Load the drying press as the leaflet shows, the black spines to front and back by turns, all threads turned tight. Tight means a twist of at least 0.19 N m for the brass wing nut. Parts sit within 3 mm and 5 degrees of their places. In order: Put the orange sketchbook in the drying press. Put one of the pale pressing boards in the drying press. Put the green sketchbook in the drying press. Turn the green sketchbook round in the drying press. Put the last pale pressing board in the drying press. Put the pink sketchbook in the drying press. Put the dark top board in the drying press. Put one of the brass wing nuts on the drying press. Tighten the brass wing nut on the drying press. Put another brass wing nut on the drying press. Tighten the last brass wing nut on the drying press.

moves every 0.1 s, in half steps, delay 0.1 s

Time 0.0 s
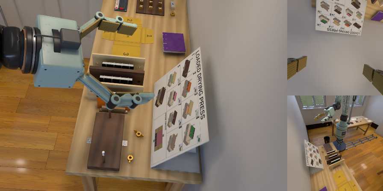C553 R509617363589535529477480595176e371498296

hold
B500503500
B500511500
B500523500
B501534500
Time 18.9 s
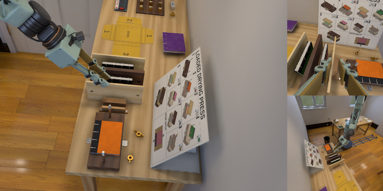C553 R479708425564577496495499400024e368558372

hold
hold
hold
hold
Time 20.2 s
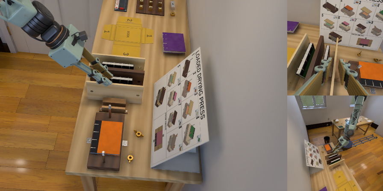C553 R483711426564577497496500400024e370560373

R533540500
R526534500
R514520500
R506504499
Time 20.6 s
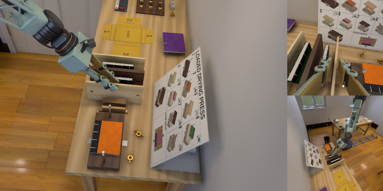C553 R488718426564577497495500400024e375566374

R502502501
hold
hold
hold
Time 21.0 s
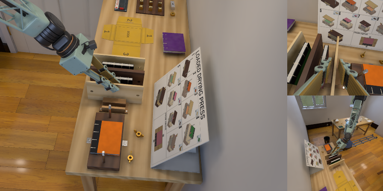C553 R488718426564577498496500400024e375566374

R500500500500500500476
hold
hold
hold
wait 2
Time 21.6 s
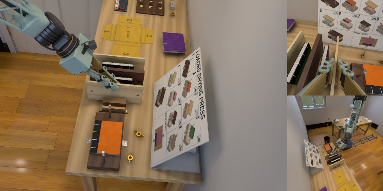C553 R488718426564577498496500400007e375566374

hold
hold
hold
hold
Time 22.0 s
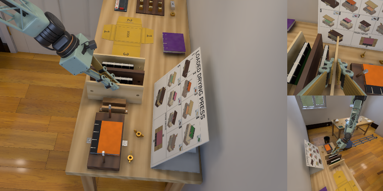C553 R488718426564577497496500400007e375566374

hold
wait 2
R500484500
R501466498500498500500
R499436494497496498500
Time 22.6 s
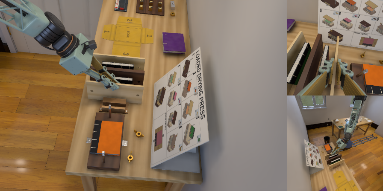C553 R488715426565576498496500400008e374564373

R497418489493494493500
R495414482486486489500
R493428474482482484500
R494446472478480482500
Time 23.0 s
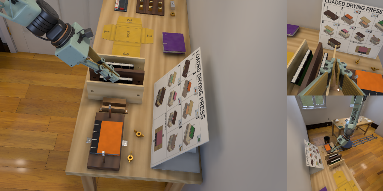C553 R487698422571571498506491401000e367553368

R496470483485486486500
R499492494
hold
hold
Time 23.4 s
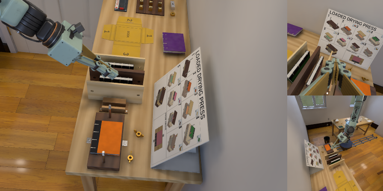C553 R487694420575566498512485402000e365551367

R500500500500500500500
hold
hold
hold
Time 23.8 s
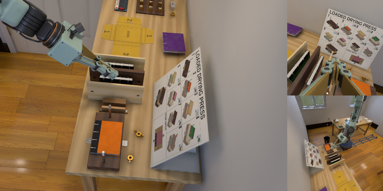C553 R487694420575566499512485402000e365551367

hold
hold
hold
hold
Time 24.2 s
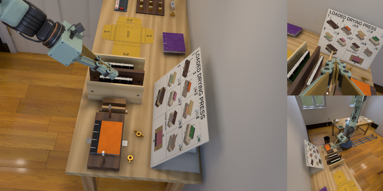C553 R487694420575566498512485402000e365551367

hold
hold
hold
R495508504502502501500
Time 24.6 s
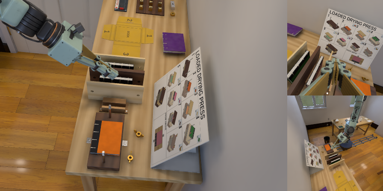C553 R487694420575566498512485402000e365551367

R487518509504504505511
R478532517509510508500
R472542522513516513519
R472550525515518514500
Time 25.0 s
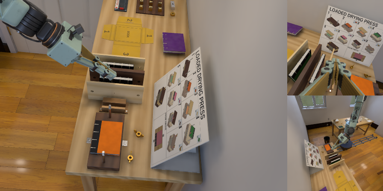C553 R482700423571571498505492400008e365553370

R481548519515516514512
R493536512511512512500
R501522506507506507500
R503510502504502505500
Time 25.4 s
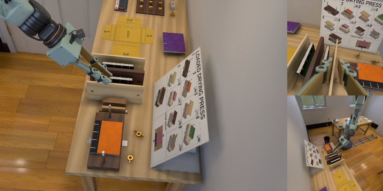C553 R480708426565576497496499400020e368558372

hold
hold
hold
hold
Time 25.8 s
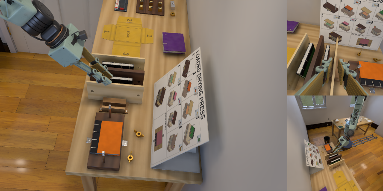C553 R480709426564577497496500400020e368558372

hold
R498500499
hold
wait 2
R509512501
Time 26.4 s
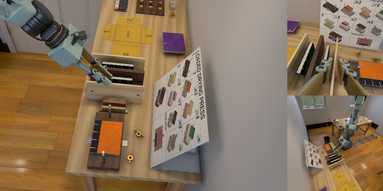C553 R480708426564577497496500400020e368558372

R521526501
R533540500501500498500
R536540499
R529532499
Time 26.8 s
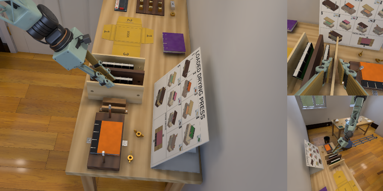C553 R486716426564577497495500400020e373564374

R518520502
R507508500
hold
hold
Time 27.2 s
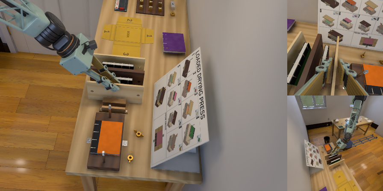C553 R489719426564576497496500400020e375567374

hold
hold
R500500500500500500480
hold
hold
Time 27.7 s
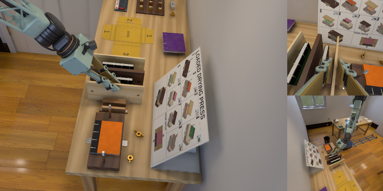C553 R489718426565576498496501400012e375567374

hold
hold
hold
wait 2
R500484500
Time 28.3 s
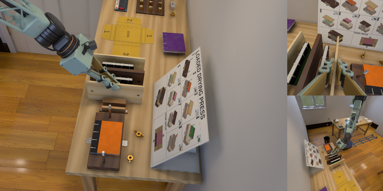C553 R489718426565576498496500400007e375567374

R500464500498500499500
R498436496497496498500
R496416491493492493500
R494414480487486487500
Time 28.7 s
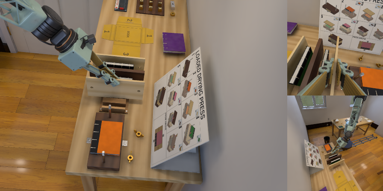C553 R488706425567574498499498400007e371559371

R493426474480482483500
R494444472477480481500
R492452471475478480500
R490460470476478478500
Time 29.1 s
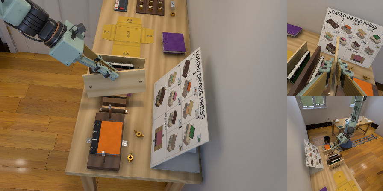C553 R487693419576564499514482403007e365550366

R491464469476478478500
R491470466476478478500
R490472463476478478500
R488474462476478478500
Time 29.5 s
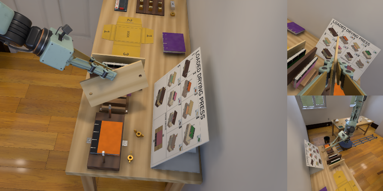C553 R484686412586551504526463411007e362546363

R488480462475478480500
R490488460475478480500
R490492460476478478500
R488496459478478479500
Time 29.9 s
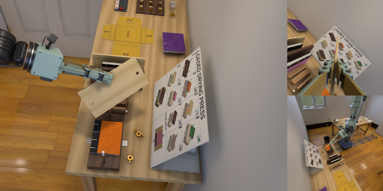C553 R482683403592538512534443425007e364544359

R488500459478478479500
R489506458476478478500
R490514460476478478500
R490520460478478479500
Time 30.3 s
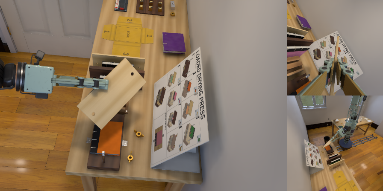C553 R479683395594527523535426443007e372548355

R488522459478476479500
R488528462476476478500
R490532463477476476500
R491536466479476477500
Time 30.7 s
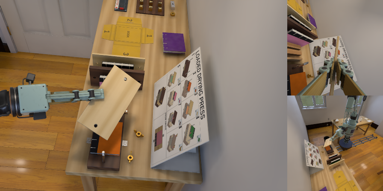C553 R476689387592518535531413463007e385557349

R492540464479474477500
R492542467478474479500
R492548467478474479500
R493556470477476476500
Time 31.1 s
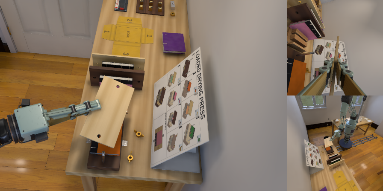C553 R473699379585510551520403486007e401570339

R495564471479476477500
R496568476483480482500
R497566479487484487500
R499552487
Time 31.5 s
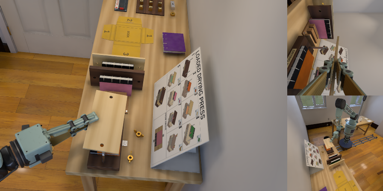C553 R472713375579507561509400499007e416588328

R502530494497496498500
hold
R501504498
hold
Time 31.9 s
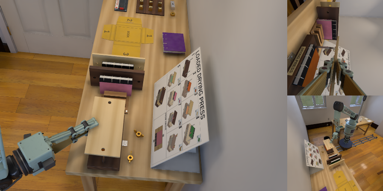C553 R472715375578507562509400500007e418592326

R500500500
R500500500
R501504498
R501508498
R501512498
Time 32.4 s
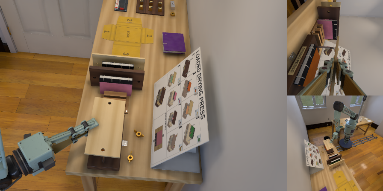C553 R472716374579507561509400500007e418592326

R501514498
R501512498
R500508500
hold
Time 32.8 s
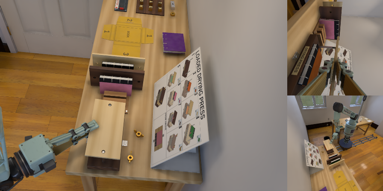C553 R472719374579507561509400500007e420595326

hold
hold
R500504500
R500512500499500502500
R500524500501500503500
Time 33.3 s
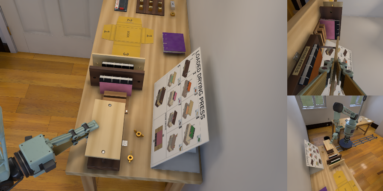C553 R472720374579508561510400500007e420596327

R500534500500500504500
R502540501500500504500
R500536500500500504500
R500528500
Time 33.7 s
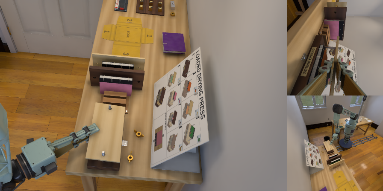C553 R472727374578510562512401500007e422602327

R498516499501500503500
R500506500
R500500500499500502510
R500500500500500500508
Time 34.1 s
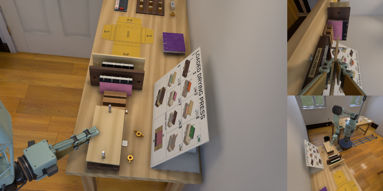C553 R472730374578511562515401500007e423604327

hold
hold
hold
hold
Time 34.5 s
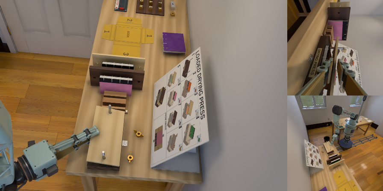C553 R472730374578511562514401499015e423604327

R493500500
R486500500
R480504502
R478510501
R478512501
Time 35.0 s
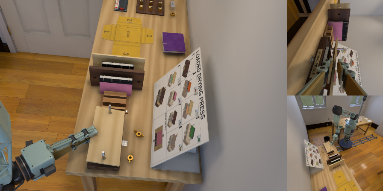C553 R469731374578511562514401500015e423605329

R478512501
R477512502500500500500
R477512502
R480504506499500502500
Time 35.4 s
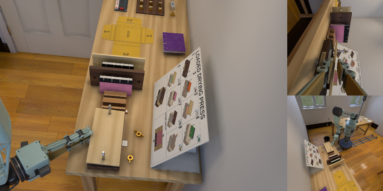C553 R464733374578511561515401500015e423609331

R484494511497498505500
R490478524491498514500
R495468535486498522504
R501464543481498526500
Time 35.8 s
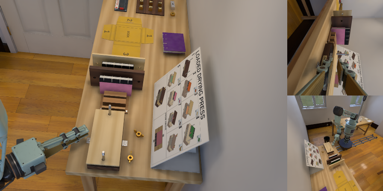C553 R461731378577518562521402503015e417596335

R510466544480498528500
R515466547481500530516
R519464552480504532500
R521460556480506532530
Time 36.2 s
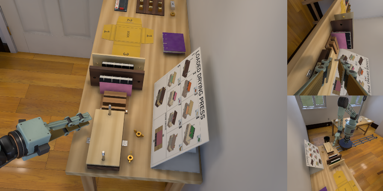C553 R464724388571539559538409515034e400569339

R526458564480508532500
R528460568480508532535
R528464572483510532500
R532466570485514531532
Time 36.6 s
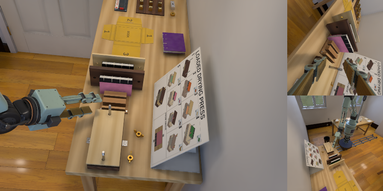C553 R470715402562561549558422523076e383551343

R531468574485514531500
R531474574485516531500
R531478574485518531522
R531484574487518532500
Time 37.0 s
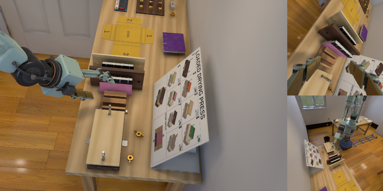C553 R478708420549580534579443522110e375548350

R532490570490518531535
R534496562490520531500
R530500561491518530525
R525504561492518528500
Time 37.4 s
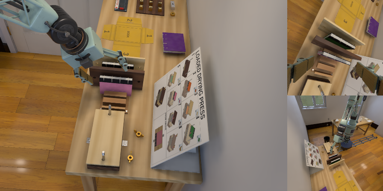C553 R483706433533592522592463514148e380560360

R524510553492518528507
R523516545493516526500
R521520542495514523500
R519526538494514520500
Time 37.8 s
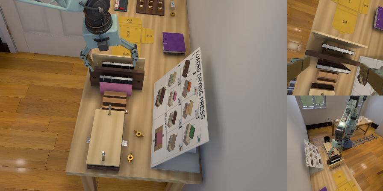C553 R488708444514598512599485504161e390582370

R518532535495512518500
R515536528498508515500
R508532517499506509500
R505524508500502504500
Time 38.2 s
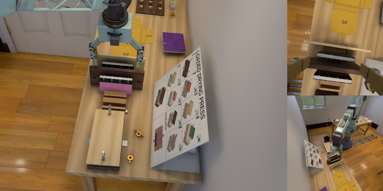C553 R491714452502600507600499496161e398605376

hold
hold
R500498500
hold
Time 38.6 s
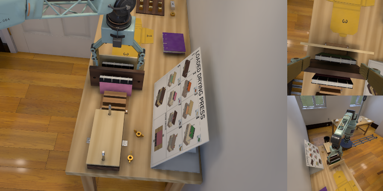C553 R491716452500600507600500496161e399607377

R500504500
R500508500
R500514500
R500520500
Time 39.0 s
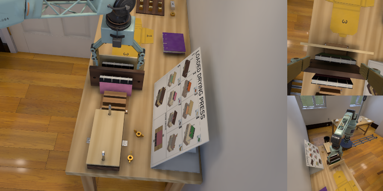C553 R491717452500600507600500496161e399608377

R499520502
R499516502
R500508500
hold
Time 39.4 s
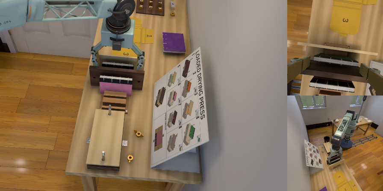C553 R491721452500600507600500496161e399609377

R502500501
hold
R500500500500500500467
hold
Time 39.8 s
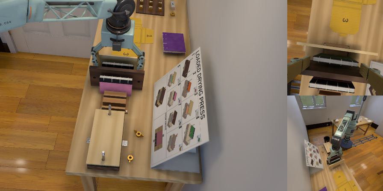C553 R491721453500600507600500496161e399609377

R500500500
hold
hold
hold
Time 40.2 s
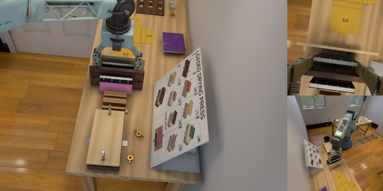C553 R491721453501600507600500496139e399609377

hold
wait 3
R500486500
R500468500
R499434497503500499500
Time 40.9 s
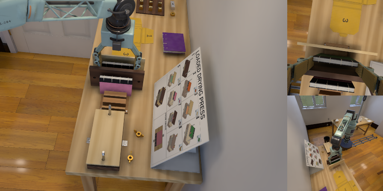C553 R491718452501600507600500496139e399608377

R500410496
R496394488502502497500
R495394482502502497500
R494392472502502497500
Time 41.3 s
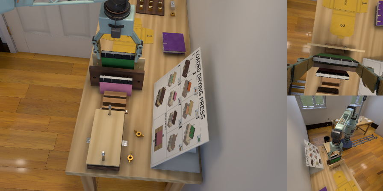C553 R490697450503600509600497495139e395592373

R492394467501502498500
R490398460500502500500
R490400456498502499500
R487406449493502496500
